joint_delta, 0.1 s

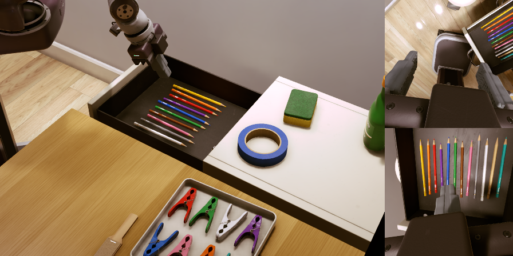R joints -3 34 32 126 2 -34 37, 368 -178 167, 37 0 -93, -54 -81 -21, 0. L joints -13 11 16 103 0 49 13, 415 111 386, 0 0 -100, 0 -100 0, 94. Torso joints 658. Camera 235 -1323 1079, 13 71 -69, 98 -19 -1

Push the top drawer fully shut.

R409515495537494485624500 L500494511494501501499500
